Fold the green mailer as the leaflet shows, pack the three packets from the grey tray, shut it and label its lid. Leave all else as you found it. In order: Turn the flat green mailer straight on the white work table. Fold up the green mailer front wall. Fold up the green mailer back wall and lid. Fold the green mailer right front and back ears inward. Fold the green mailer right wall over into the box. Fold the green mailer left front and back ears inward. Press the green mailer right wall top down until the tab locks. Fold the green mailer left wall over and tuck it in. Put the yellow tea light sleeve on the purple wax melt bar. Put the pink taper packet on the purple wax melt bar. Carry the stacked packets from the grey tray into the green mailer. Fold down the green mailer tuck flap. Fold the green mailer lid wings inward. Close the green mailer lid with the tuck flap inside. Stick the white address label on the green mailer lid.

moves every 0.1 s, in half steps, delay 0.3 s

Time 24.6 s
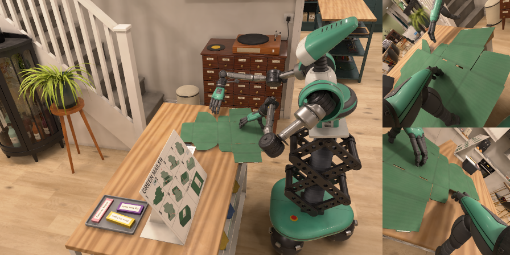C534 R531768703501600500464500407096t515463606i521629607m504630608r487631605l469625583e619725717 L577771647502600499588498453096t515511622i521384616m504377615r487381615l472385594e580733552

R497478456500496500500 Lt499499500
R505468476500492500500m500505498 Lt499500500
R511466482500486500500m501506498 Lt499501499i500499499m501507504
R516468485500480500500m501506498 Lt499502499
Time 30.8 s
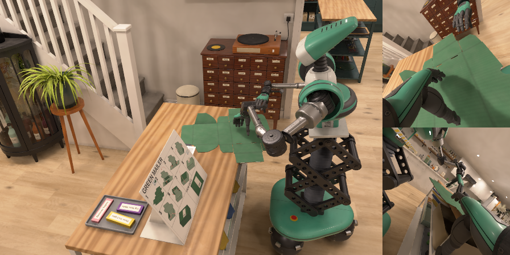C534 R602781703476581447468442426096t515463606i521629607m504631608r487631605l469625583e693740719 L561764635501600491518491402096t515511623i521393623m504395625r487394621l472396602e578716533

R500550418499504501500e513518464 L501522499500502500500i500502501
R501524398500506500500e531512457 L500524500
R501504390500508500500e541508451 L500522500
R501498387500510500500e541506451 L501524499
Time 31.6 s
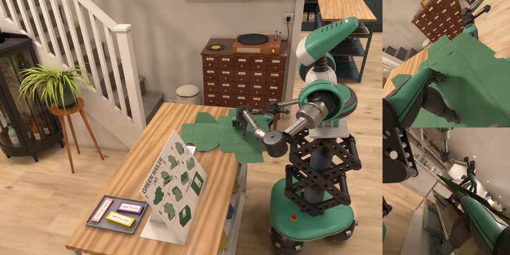C534 R604800674470577443465436432096t515463606i521629607m504631608r487631605l469625583e698749703 L558768633500600493504493400096t515510624i521396625m504397624r487395621l472397602e579716532

R504440507504488496500
R502438511507484496500
R497436517513482496500 Lm500496502
R489438518516478494500 L502522496
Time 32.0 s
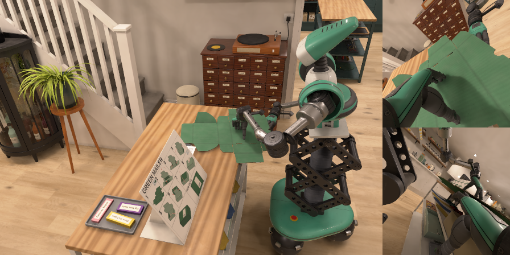C534 R605794663470578445463437431096t515463606i521629607m504629609r487631605l469625583e704748698 L558768633499600494504494400096t515510624i521396625m504397625r487395621l472397603e579717531

R479438519520476492500r500502498 Lm500494502
R471442519523478492500
R463446518526482492500 Lm499493501
R458448517527484494500l499504496 Lm499492501
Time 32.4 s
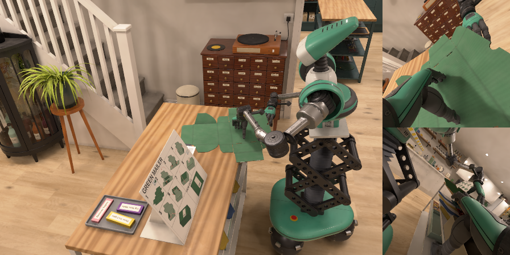C534 R605782666482584450470446421096t515463606i521629607m504631608r487630606l470623586e701744709 L558767634499600495504496400096t515510624i521396625m504398625r487395621l472397603e580716531

R453452514527488494500l499504495
R450456514527492494500l499504495
R446466512530498494500l499503496 Lm501495500
R443474509530500494500 Lm502495500
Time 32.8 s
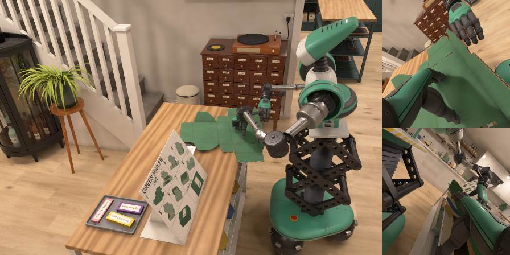C534 R599772670492593465479464409096t515463606i521629607m504631608r487631604l470623586e688742721 L558768633499600495504495400096t515510624i521396625m503395626r487395621l472397603e580717531

R442480505531506493500l499503496
R448484502530510491500
R456494497529518490500l500500499 Lm502496501
R465502494524522494500t500503503i500498503m500497503r496497503l501497505
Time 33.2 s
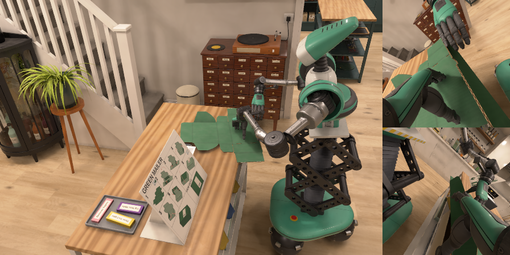C534 R589766672496599485480484403096t515463606i521629607m504631608r487631604l469625583e672740727 L558768633499600494504495400096t515510624i521396625m503395625r487395621l472397603e580716531

R485504498507512499500t500508508i500492508m500491508r496492507l503492510 Lm502497501
R505504506491496503500t500512509i500489509m500488510r496488510l503490512
R518506511481488504500t500510508i500486510m499487510r496488510l502491509 Lm503497501
R528506510479486503500t500508505i500487509m499487509r497487509l501490509 Lm503498501
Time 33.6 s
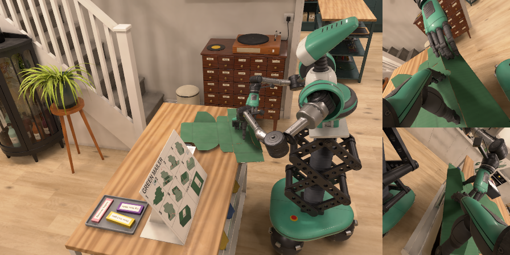C534 R582764672501600503470503405096t515465608i521628608m505629610r492629605l469625583e659740727 L558768633499600494505495400096t515510624i521396625m503394625r487395621l472397603e580716531

R539508507477486505500i500487508m500487507r498486508l500489508
R551508508479488503500t500504501i500492504m500493503r499486506l500489508
R552504520486490502500t500504502i500494502m500494501r500495503l499496503 Lm502498500
R547498536493492501500t500507504i500497501r500497502l499497502
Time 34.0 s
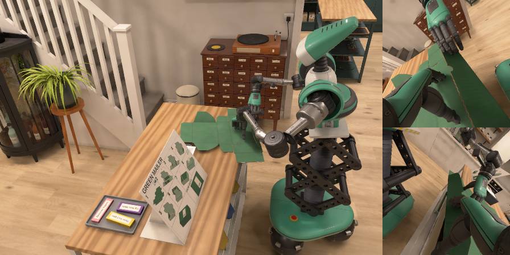C534 R586764672498600490478490403096t515478618i521613621m504613623r488616617l473612596e664739728 L558768633499600495505495400096t515510624i521396625m504395625r487395621l472397603e580716531

R538494549499494499500t500508504m500498501r500498501
R530496556503496497500t500505503
R526506560
R526514560t500504501i500497501m500498500 Lm502499502
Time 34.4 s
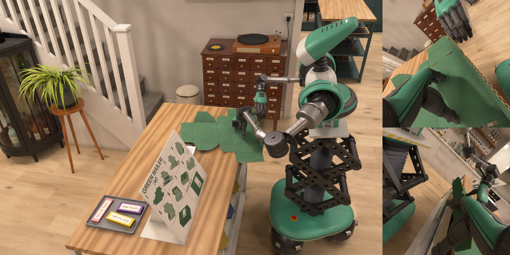C534 R596764677496598482485481403096t515484621i521604624m504605625r488607621l473604603e676736730 L558768633499600494505494400096t515510624i521396625m504395624r487395621l472397603e580717531

R525518559t500502501i500500501m500499500
R522518556
R514512536m500501500 Lm502499502
R504506516
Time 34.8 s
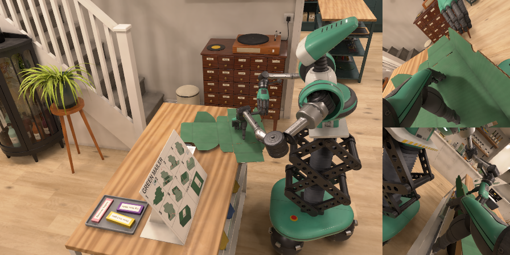C534 R602765689497598483486483402096t515489623i521603625m504604625r488605622l473602604e684730732 L558768633499600494505494400096t515510624i521396625m504395625r487395621l472397603e580716531

Lm502499502
R499500501
Lm502500501
hold
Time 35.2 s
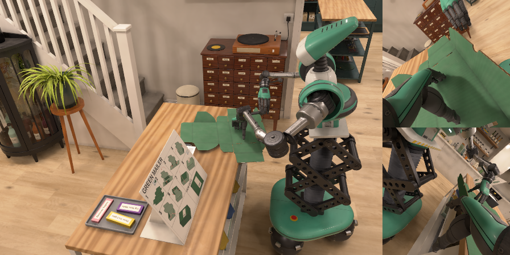C534 R605767695497598483486483402096t515490624i521602625m504604625r488605622l472602604e688729732 L558768633499600494505494400096t515510624i521396625m504395625r487395621l472397603e580716531

R494480503501504499500t500507501i500496500m500495500r500495500l500495503 L504500496
R487442504504514499500t500512501i500491500m500489500r500489500l500490505 L504466493
R480412502509524497500t500512501i500492500m500488500r500489500l500489505 L501438480493496498500
R475404496511530498500t500508500i500494499m500488500r500489500l500489502 L493428457499490501500m500501500
R460420483511532498500t500483496i500493499m500488500r500488500l500489501 L488440432501484501500t500505498i500495498m498496498r500495499l500496497
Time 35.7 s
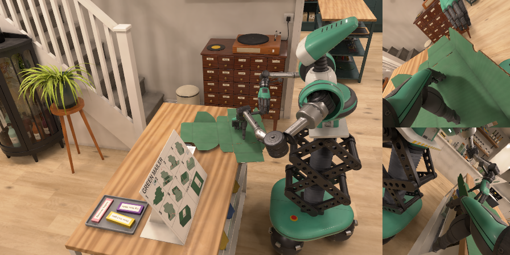C534 R605766695498599483486483402096t515491624i521600626m504603625r488604622l473600605e688728732 L558768633499600494505494400096t515510624i521396625m504394625r487395621l472397603e580716531

R442444464511532500500t500484498i500491499m500488500r500488500l500489500 L486452420503482500500t500511494i500489494m498490494r500489495l501493495
R425466449511534500500t500494500i500490500m500488500r500488500l500495500 L483460417504482499500t500514492i500485491m499489493r500485492l500489492e548454431
R420478443511534500500t500508501i500488500m500490500r500489500l500496500e414492517 L483462417504482499500t499516490i500480487m500485489r500485490l498485488
R417480443510534502500t500510501i500490500m500495500r500495500l500496500e400526495 L485460416503480500500t499512492i500487489l497485486
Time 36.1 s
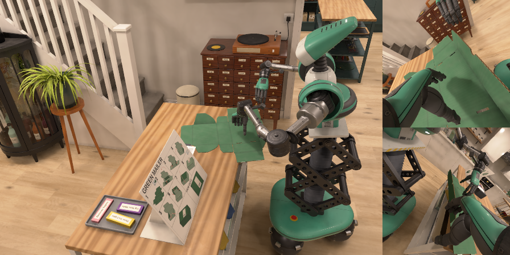C534 R599749694496600491467490406074t515499625i521589626m504587625r488588622l473584609e685723737 L557755625499600492511492401096t515511623i521395625m505394626r487394621l472397603e582710524

R419482439510534502500t500510500i500495500m500497500r500497500 L486462415503480500500t500507494m500490493r500493494
R417480438511534503500t500512500i500497500 L485460416504480502500t500503496l499496495
R419482436511534503500t500512500 L485460416506482500500t500502498l499497497
R436484434510534502500t500512500 L485460416504482499500
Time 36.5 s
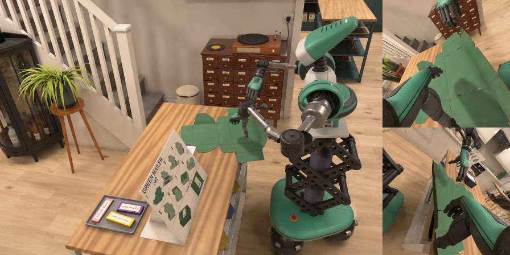C534 R584743684496600500446498416063t515497624i521575626m504574625r488574622l473577609e668721740 L554747608500600495524495403096t515530613i521375612m504378614r487376611l471382591e592701511

R463488431510536502500t500513500 L485462416503480500500
R491494429508538500500t500505500i500498500m500499500 L488468434503484500500
R511498427507538502500t501512499i500493499m500496499 L496482466
R522500427506538500500t500504500i500501500m500500499 L497496491500498500500
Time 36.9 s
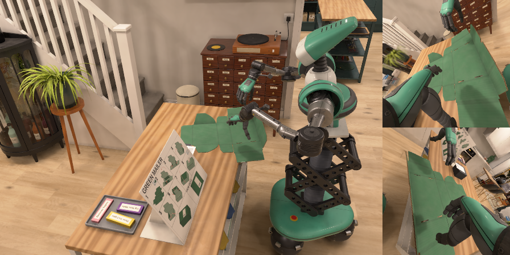C534 R568739673496600508427503431047t515511624i521572626m504573625r488573622l473575609e645728733 L551739592500600499536499407096t515533609i521374610m504372611r487372607l470378587e606692501

R525502427506538500500m500501500 L499502501
R525502427506538500500
R528502425506538503500e437500438
R532508426503538506500e440484450
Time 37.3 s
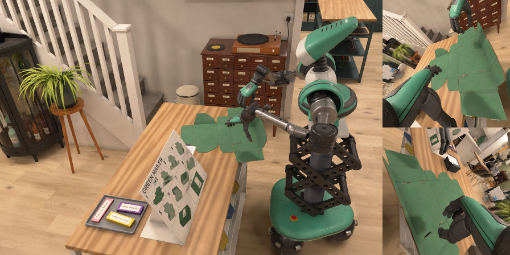C534 R569738658499599514412506453032t515523624i521568625m504570625r488573622l473575609e632731724 L549735583500600500543500410096t515534609i521374610m504372611r487372607l470377586e614687498

R541516429498536513500e451482459
R546524432495532518500e460488460
R552526430492530521500e443448468
R542522448494524517500e437420479
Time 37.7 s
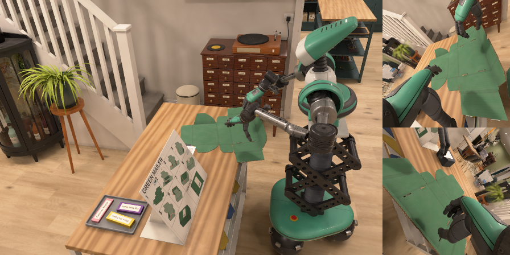C534 R574739643501598517402504479036t515521624i521572625m504572625r488573622l473575609e620731712 L549735583500600500543500410096t515534609i521374610m504372611r487372607l470377586e613687498

R522514477e461440493 L501500499
R506506495499504501500
hold
hold
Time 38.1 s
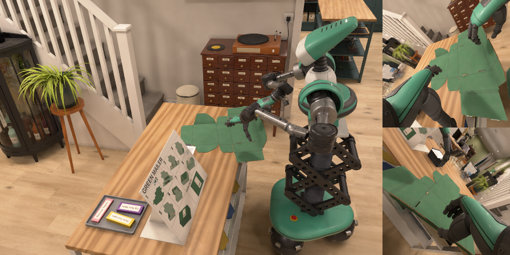C534 R583744630490598515400490499036t515521625i521572625m504572625r488573622l473575609e609721706 L549735583500600500543500410096t515534609i521374610m504372611r487372607l470377586e613687498

hold
hold
hold
R501498499
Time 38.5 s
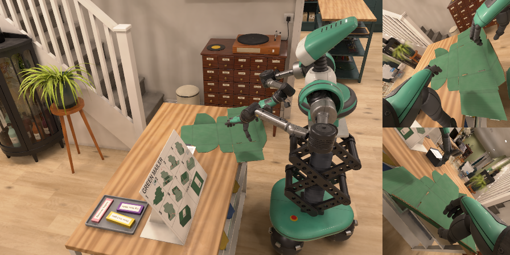C534 R584745630490598514401489501036t515521625i521572625m504572625r488573622l473575609e608719705 L549735583500600500543500410096t515534609i521374610m504372611r487372607l470377586e614687498

Re496492501
hold
hold
R501500501
R500504503
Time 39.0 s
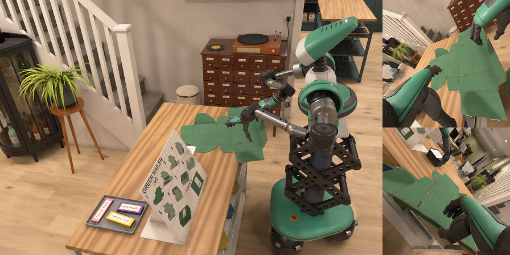C534 R584744629490598514401489501036t515521625i521572625m504572625r488573622l473575609e607719705 L549735583500600500543500410096t515534609i521374610m504372611r487372607l470377586e614687498

R494528505
R488554508
R487568509
R490566510
R497544506
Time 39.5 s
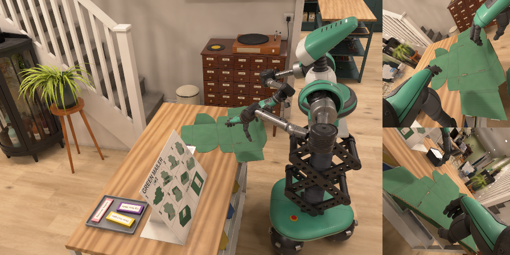C534 R584746630490598514401490501036t515521625i521572625m504572625r488573622l473575609e608719706 L549735583500600500543500410096t515534609i521374610m504372611r487372607l470377586e614687498

R500518503
hold
Rt500503500i500497500m500497500r500497500l500498500
Rt500505500i500495500m500495500r500495500l500496500
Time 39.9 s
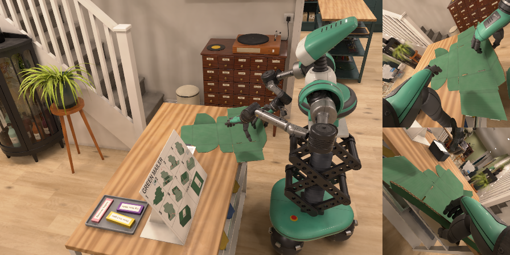C534 R581759632490598514401490501036t515521625i521572625m504572625r488573622l473575609e612722710 L549735583500600500543500410096t515534609i521374610m504372611r487372607l470377586e614687498

Rt500505500i500494500m500495500r500495500l500496500
Rt500505500i500494500m500495500r500495500l500496500
Rt500505500i500494500m500495500r500495500l500495500
Rt500504500i500494500m500495500r500494500l500495500
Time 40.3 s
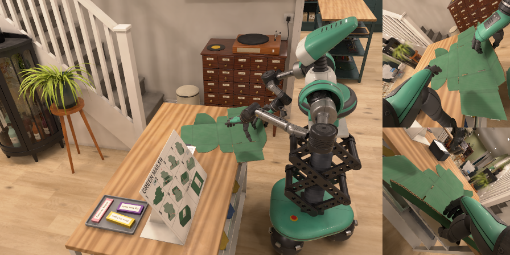C534 R582759632490598514401490501030t515524625i521570626m504569625r488570622l473573609e612722710 L549735583500600500543500410096t515534609i521374610m504372611r487372607l470377586e614687498

Rt500504500i500494500m500495500r500494500l500495500
Rt500505500i500494500m500495500r500494500l500495500
Rt500505500i500494500m500495500r500494500l500495500
Rt500505500i500494500m500495500r500494500l500495500
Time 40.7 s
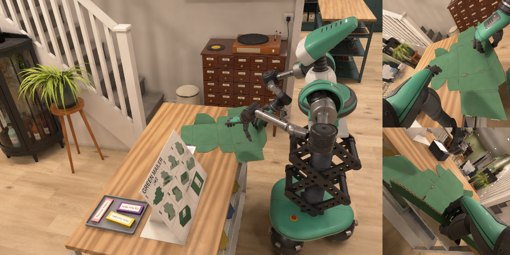C534 R582759632490598514401489501017t515530625i521562626m504563625r488564622l473567609e612722710 L549735583500600500543500410096t515534609i521374610m504372611r487372607l470377586e614687498

Rt500505500i500494500m500495500r500494500l500495500
Rt499505500m500495500r500495500l500495500
Rt500506498i500495498m500499499r500495500l500493500
Rt502520492i499488495m500497498r500495499l500493500
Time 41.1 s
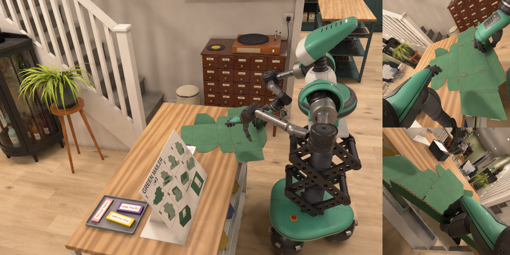C534 R582759632490598514401489501005t516535625i521555626m504557625r488556622l473560609e612722710 L549735583500600500543500410096t515534609i521374610m504372611r487372607l470377586e614687498

Rt504531484i498482491m500494496r500495498
Rt505534481i498480490m500492496r501494497
Rt504534482i497479490m501492496l500498500
Rm501493497
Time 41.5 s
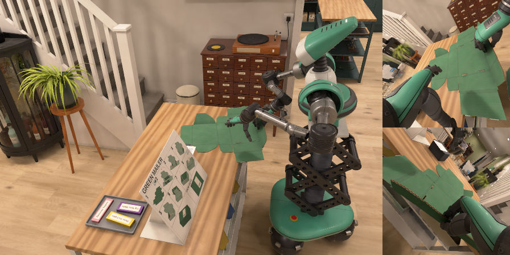C534 R581759632490598514401489501000t515538625i521552626m504553625r488551622l473553610e612722710 L549735583500600500543500410096t515534609i521374610m504372611r487372607l470377586e614687498

hold
hold
R493500501500504500500
R486500505500508500500
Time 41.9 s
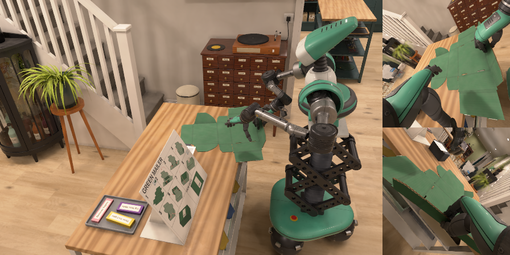C534 R582759632490598514401489501000t516539624i521552626m504551624r488550622l473549610e612722710 L549735583500600500543500410096t515534609i521374610m504372611r487372607l470377586e614687498

R480500505500512500500
R480500505500514500500e492498491
R479498506500516500500
R477498510500518500500
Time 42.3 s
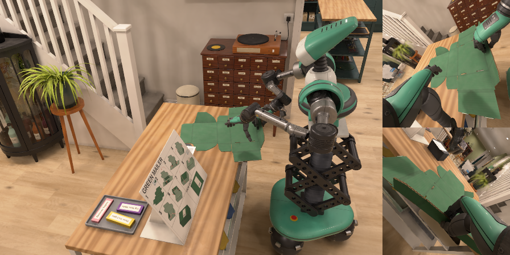C534 R580759632490598514401489503000t516539624i521551626m504551624r488550622l473549610e612722709 L549735583500600500543500410096t515534609i521374610m504372611r487372607l470377586e614687498

R476500512500520500500
R474500513500524500500
R471500516500526500500
R471500519500528500500
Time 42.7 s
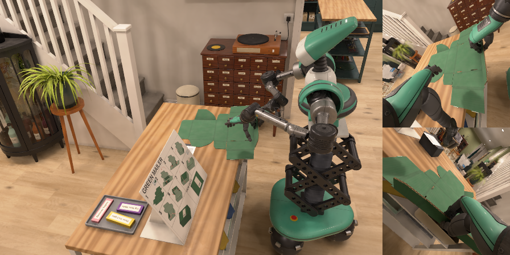C534 R576759633491598515401489512000t516539624i521551626m504551624r488550622l473549610e610722707 L549735583500600500543500410096t515534609i521374610m504372611r487372607l470377586e614687498

R471500522500530500500e488486490
R469500523500532500500e475460493
R469500529500534500500e469442496
R471500530500534500500e473444498
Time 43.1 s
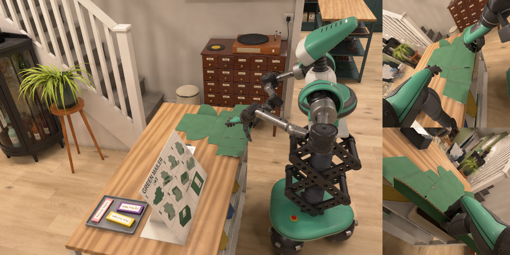C534 R570759636494598517405489530000t516539624i521551626m504551624r488550622l473549610e610724705 L549735583500600500543500410096t515534609i521374610m504372611r487372607l470377586e614687498

R472498532500534500500e479450498
R475498532500532500500e483456497
R478498535500532500500e489464500
R479498533500530500500e492470500
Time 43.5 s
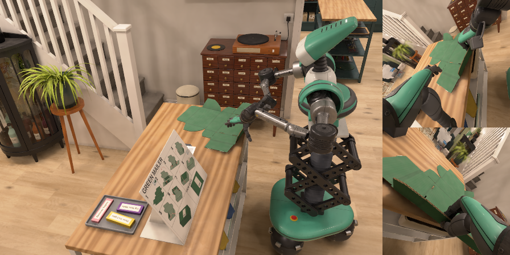C534 R564759642498598517415489551000t516539624i521551626m504551624r488550622l473549610e605714704 L549735583500600500543500410096t515534609i521374610m504372611r487372607l470377586e614687498

R483500532501526499500e493476501
R483500529501524499500e496480501
R486500526500520500500e497484503
R488498525500518500500e498484504
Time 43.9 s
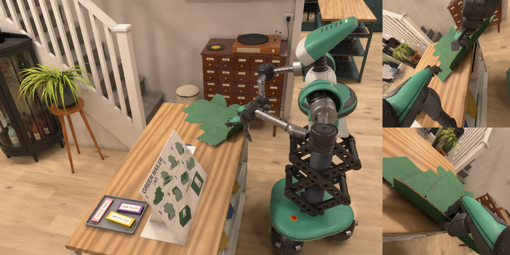C534 R560759648501599517428489569000t516539624i521551626m504551624r488550622l473549610e602707704 L549735583500600500543500410096t515534609i521374610m504372611r487372607l470377586e614687498

R492500524500516500500e498490504
R492498521500516500500e500490503
R495500518500514500500e500492503
R495498515500510500500e500492503
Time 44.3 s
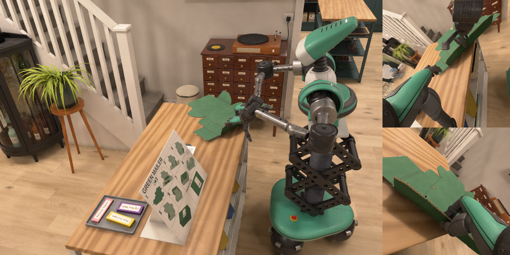C534 R557759654504598517439489578000t516539624i521551626m504551624r488550622l473549610e601703704 L549735583500600500543500410096t515534609i521374610m504372611r487372607l470377586e614687498

R498500510500506500500
R498500504
Ri498478489r501494497
hold
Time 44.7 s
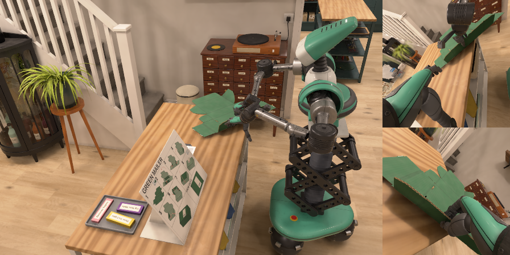C534 R556759658506598516446489584000t516539624i521552626m504551624r488550622l473549610e601701705 L549735583500600500543500410096t515534609i521374610m504372611r487372607l470377586e614687498

hold
Rt502518493i500489495m500497498r501497499
Rt501500500i501500500m500499500r501500500
Rt500499500i500501500m500501500r500501500l500501500
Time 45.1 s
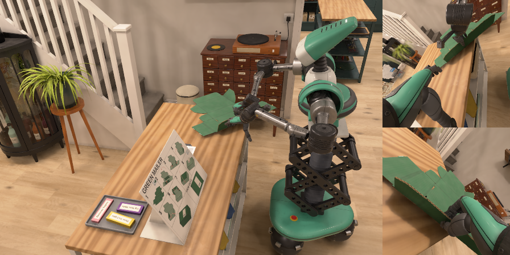C534 R555759658506598516447489584000t516539624i520552626m504551624r488549622l473549610e601701705 L549735583500600500543500410096t515534609i521374610m504372611r487372607l470377586e614687498

Rt500499500i499501500m500502500r500502500l500502500
Rt500499500i500502500m500503500r500503500l500503500
Rt500498500i500503500m500503500r500503500l500504500
Rt499492499i500512500m500509500r500511500l499512501
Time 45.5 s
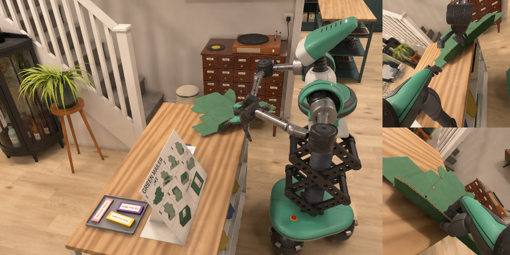C534 R556759658506598516447489584001t516537625i521553626m504552624r488550622l473549610e601701705 L549735583500600500543500410096t515534609i521374610m504372611r487372607l470377586e614687498

Rt499488500i500515500m500513501r500514500l500518500
Ri500513499m500513501l500512500
Rr500509500l501507499
Ri500502500m500504500l500506499
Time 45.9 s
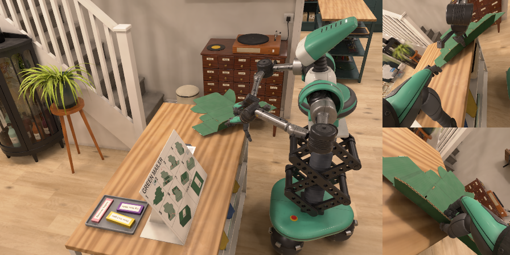C534 R556759658506598516447489584009t516533624i521558626m504557624r488556622l473556610e601701705 L549735583500600500543500410096t515534609i521374610m504372611r487372607l470377586e614687498

hold
hold
hold
hold
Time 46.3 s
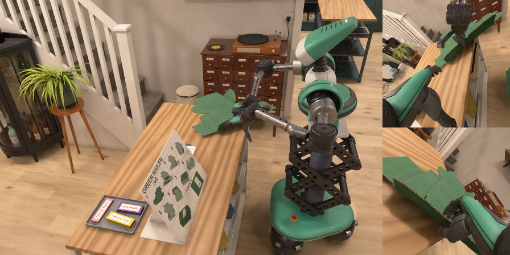C534 R556759658506598516447489584031t515524624i521571625m504570625r488569622l473570609e601701705 L549735583500600500543500410096t515534609i521374610m504372611r487372607l470377586e614687498

hold
R500478497e496478498
R497442491e489444491
R493418498499494499500t500495500i500505500m500505500r500505500l500504500e496418504
R494420520496486498500t500490500i500510500m500510500r500511500l500510500e512424530
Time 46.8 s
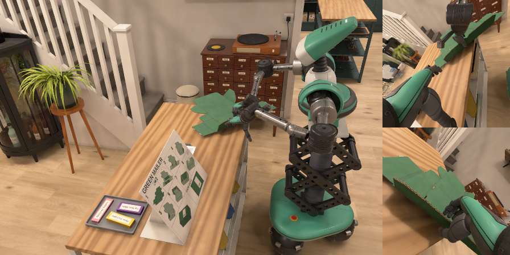C534 R556759658506598516447489584032t515523625i521570626m504570625r488570622l473573609e601701705 L549735583500600500543500410096t515534609i521374610m504372611r487372607l470377586e614687498

R497440547493476498500t500485500i500515500m500515500r500513500l500514500e533446562
R498464568493468498500t500483500i500516500m500516500r500515500l499516499e553468587
R497478579492462497500t500482500i500517500m500517500r500517500l499514496e569482594
R497486582492462497500t500483499i500514500m500517500r500515499l500513495e580488595
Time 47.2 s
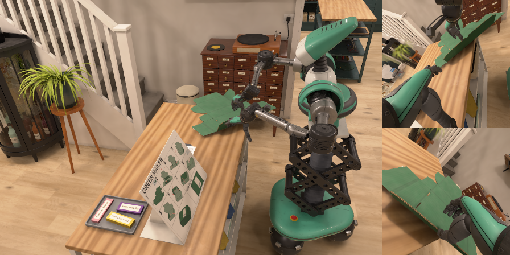C534 R554744660505599515442491581046t515516625i521578626m504578625r488578622l473581609e601688707 L549736583500600500543500410096t515534609i521374610m504372611r487372607l470377586e614687498

R497486582490462498500t500483497i500516497m500517499r500515498l500511495e587494588
R497486582492462500500t500483494i500516494m500517495r500517496l500514491e593496580
R501490586492462500500t500485493i500513493m500513494r500519492l500515489e599504572 L506500524
R507496589493464498500t500484491i500517489m500517489r500518490l498516486e605504563 L517500566497502500500
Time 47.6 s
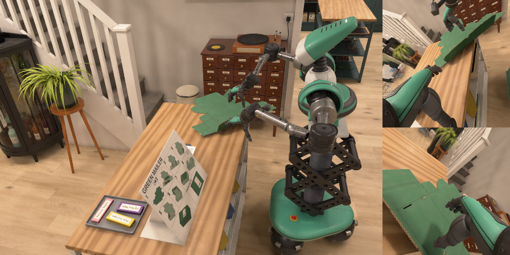C534 R554740675504599511423496564091t515494624i521600626m504600626r488598622l472600604e614683724 L549735583500600500543500410096t515534609i521374610m504372611r487372607l470377586e614687498

R514506594494464500500t500483487i500514489m500514489r500516488l497515485 L530504600496504498500
R518510595496466501500t498488490i500513490m500510492 L533502612
R522518597497468500500t500494494i500508494m500507495r500506494 L533506612497502497500
R521514596497470500500t501498498i500504497m500504497 L533502612496502498500e408544569
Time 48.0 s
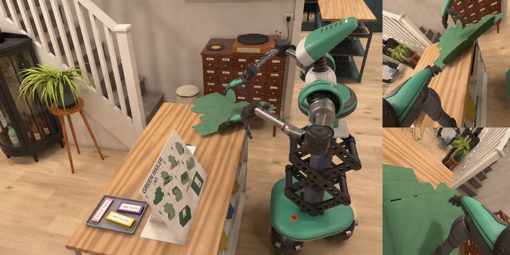C534 R554738693503600506409500542096t515473615i521620615m504621616r488622612l471618592e633684739 L551736591500600499542499409096t515534609i521374610m504372611r487372607l470377586e610690499

R519514594497470500500 L533502612496504498500
R521516596496470501500t500500499 L531502610497504500500
R521516596496470501500 L531504610499504499500
R521514596497468503500 L534504610497502500500
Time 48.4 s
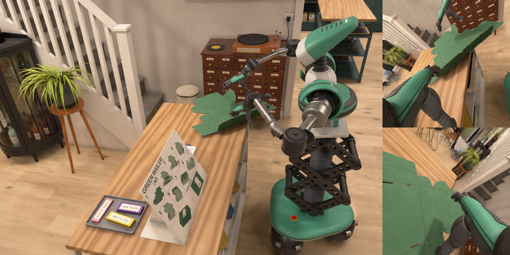C534 R558741712502600504402501520096t515464607i521630607m504630609r488630604l470624584e654687746 L558736613502600496541496409096t515534609i521374610m504372611r487372607l470377586e592699511

R521514596499468501500 L534504610497502500500
R521516596499468501500 L533504612497504500500e448508614
R521516596497470500500 L531502610499504499500
R521516596497470500500 L531502610497504500500
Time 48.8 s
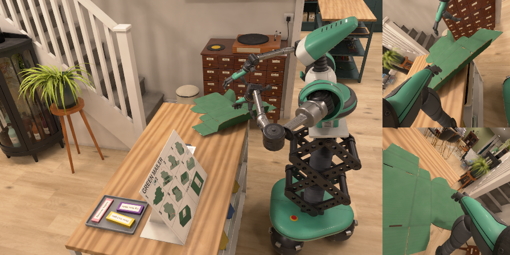C534 R563745731500600502400500498096t515464606i521630607m504630608r488630604l470624584e668689747 L565737636502600494539493408096t515534609i521374610m504372611r487372607l470377586e576706530

R514510574499474501500 L529520596499502499500
R507506537 L521548573499502499500
L514556542
R500498497 L506534516
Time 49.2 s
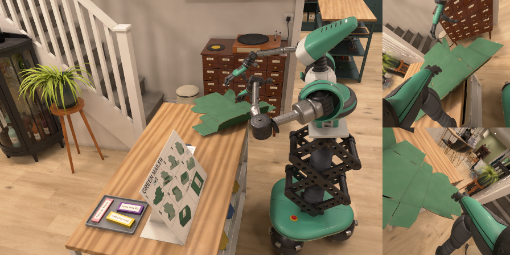C534 R567748750500600500403500478096t515464606i521630607m504630608r488630604l470624584e672690747 L571738658503600491536491407096t515534609i521374610m504372611r487372607l470377586e567708554

L501510501501500501500
hold
hold
hold
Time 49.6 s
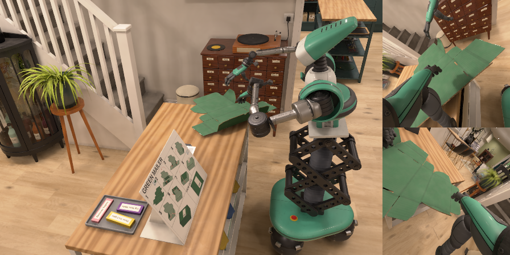C534 R567748753500600500403500474096t515464606i521630607m504630608r488630604l470624584e672690747 L574746666504599491536490407096t515534609i521374610m504372611r487372607l470377586e567711565

hold
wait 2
Re500512500 Le500500500
hold
Re503514497
